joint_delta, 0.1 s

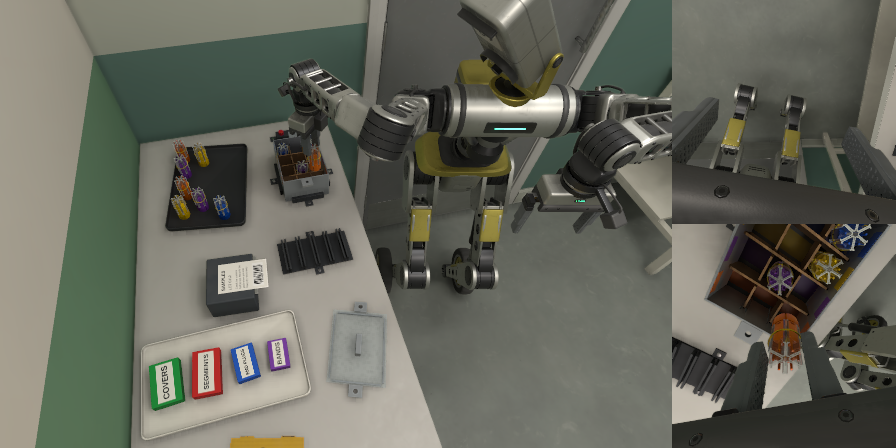R joints 119 16 71 133 61 80 -30, 58 -471 169, 3 3 -100, -86 51 -1, 31. L joints 127 10 -96 79 -54 97 -111, 404 -7 300, 0 0 -100, 0 -100 0, 110. Torso joints 330. Base. Camera 852 -421 934, -58 1 -81, 0 100 1

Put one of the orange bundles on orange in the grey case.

R496489497515494504502496 B500500500
